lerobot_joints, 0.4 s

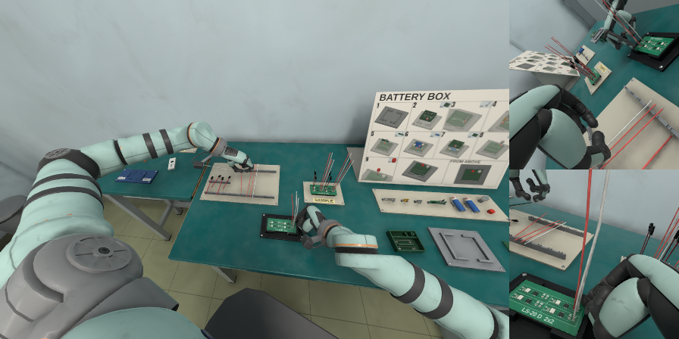R joints 50 31 -63 119 37 -69 105, 404 75 25, -10 54 -84, 96 28 7, 0, tips 18 37 68, 14 42 105, 5 37 63. L joints 38 83 -38 103 -72 54 104, 476 295 76, 10 -15 -98, -33 93 -18, 1, tips 14 -30 90, 15 -50 92, 5 -36 62. Torso joints 194. Base. Head 29 39. Camera 163 42 532, 55 37 -75, 47 -88 -9
{"right_j1.pos": 49.7, "right_j2.pos": 31.5, "right_j3.pos": -63.4, "right_j4.pos": 118.6, "right_j5.pos": 36.5, "right_j6.pos": -69.4, "right_j7.pos": 104.6, "right_grip.pos": 0, "right_thumb_x.pos": 17.7, "right_thumb_y.pos": 36.7, "right_thumb_z.pos": 67.7, "right_index_x.pos": 14.1, "right_index_y.pos": 41.8, "right_index_z.pos": 105.1, "right_middle_x.pos": 5.0, "right_middle_y.pos": 36.8, "right_middle_z.pos": 62.8, "left_j1.pos": 37.9, "left_j2.pos": 83.1, "left_j3.pos": -38.4, "left_j4.pos": 103.3, "left_j5.pos": -72.3, "left_j6.pos": 54.0, "left_j7.pos": 103.5, "left_grip.pos": 1, "left_thumb_x.pos": 14.3, "left_thumb_y.pos": -29.8, "left_thumb_z.pos": 90.1, "left_index_x.pos": 15.2, "left_index_y.pos": -50.0, "left_index_z.pos": 91.6, "left_middle_x.pos": 5.3, "left_middle_y.pos": -36.2, "left_middle_z.pos": 62.3, "t1.pos": 194.4, "forward.pos": 0.0, "left.pos": 0.0, "turn_left.pos": 0.0, "pan.pos": 28.5, "tilt.pos": 39.0}

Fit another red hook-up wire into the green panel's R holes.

{"right_j1.pos": 49.7, "right_j2.pos": 31.3, "right_j3.pos": -63.4, "right_j4.pos": 118.2, "right_j5.pos": 36.3, "right_j6.pos": -69.2, "right_j7.pos": 104.5, "right_grip.pos": 0, "right_thumb_x.pos": 17.9, "right_thumb_y.pos": 37.6, "right_thumb_z.pos": 68.1, "right_index_x.pos": 12.1, "right_index_y.pos": 52.0, "right_index_z.pos": 106.1, "right_middle_x.pos": 4.9, "right_middle_y.pos": 36.8, "right_middle_z.pos": 62.7, "left_j1.pos": 47.8, "left_j2.pos": 79.0, "left_j3.pos": -47.0, "left_j4.pos": 93.2, "left_j5.pos": -80.6, "left_j6.pos": 62.6, "left_j7.pos": 116.8, "left_grip.pos": 1, "left_thumb_x.pos": 14.4, "left_thumb_y.pos": -29.9, "left_thumb_z.pos": 90.1, "left_index_x.pos": 14.9, "left_index_y.pos": -49.1, "left_index_z.pos": 91.4, "left_middle_x.pos": 5.3, "left_middle_y.pos": -36.3, "left_middle_z.pos": 61.6, "t1.pos": 194.3, "forward.pos": 0.1, "left.pos": 0.0, "turn_left.pos": 0.0, "pan.pos": 28.5, "tilt.pos": 39.0}
